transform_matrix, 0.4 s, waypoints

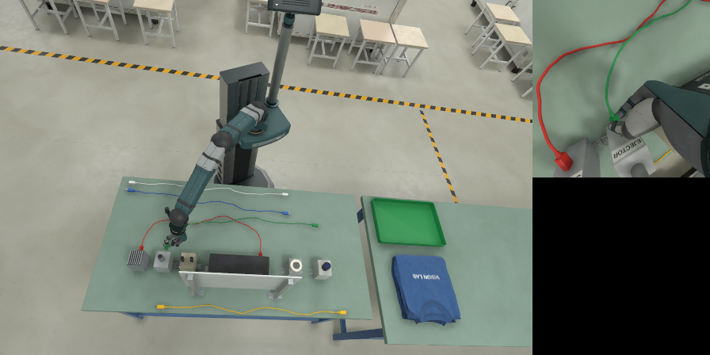R 429 -630 880, 2 -76 -65, 21 64 -74, 3, tips 17 33 124, 16 58 126, 7 45 63. Base. Camera 919 -593 2248, -39 35 -85, 48 87 14
matrix: -0.978 0.208 0.024 0.429 0.117 0.639 -0.760 -0.630 -0.174 -0.740 -0.649 0.880; gripper: 0.003; thumb: 0.017 0.033 0.124; index: 0.016 0.058 0.126; middle: 0.007 0.045 0.063
base: 0.000 0.000 0.000

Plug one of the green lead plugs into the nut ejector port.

matrix: -0.979 0.203 0.031 0.433 0.109 0.641 -0.760 -0.633 -0.174 -0.740 -0.649 0.880; gripper: 0.000; thumb: 0.018 0.048 0.119; index: 0.019 0.041 0.119
